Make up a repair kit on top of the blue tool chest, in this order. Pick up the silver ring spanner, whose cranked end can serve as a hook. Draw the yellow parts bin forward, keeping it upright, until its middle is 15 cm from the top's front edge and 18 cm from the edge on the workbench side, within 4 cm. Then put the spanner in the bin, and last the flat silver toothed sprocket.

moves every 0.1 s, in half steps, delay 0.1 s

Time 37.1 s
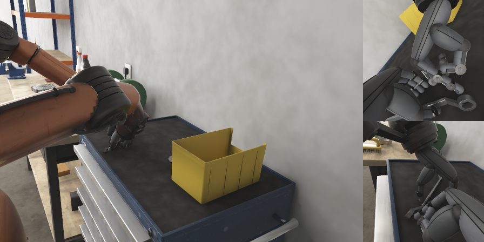C520 R449612471446584504521509597000t517537568i514540605m505537562r492534556e466540375 L453612483506598483400505493037t513485604i517436605m503435606r489435602e370527461

R523490494
R520486494
hold
hold
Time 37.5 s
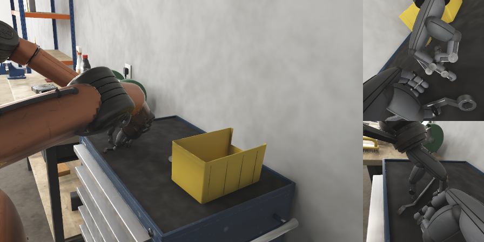C520 R454610470446584504521509597000t517537568i514540605m505537562r492534556e468540373 L453612483506598483400505493037t513485604i517436605m503435606r489435602e370527461

hold
R500500500
R501496499 L499498499
R510484496 L490496502
R524472493500502500500 L485492507500504500500
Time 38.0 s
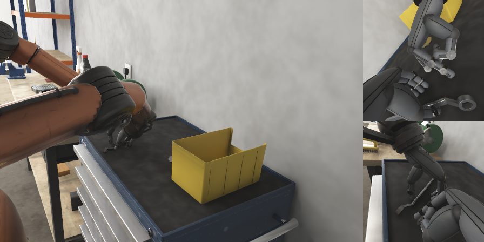C520 R454609470446584504521509597000t517537568i514540605m505537562r492534556e468539373 L453612483506598483400505493037t513485604i517436605m503435606r489435602e369527460

R541470492498508493500 L490494510500510500500
R552474492496516485500 L499498510501514501500
R556484494495522479500 L503500511500516503500
R557492496495526476500 L503498511500518503500
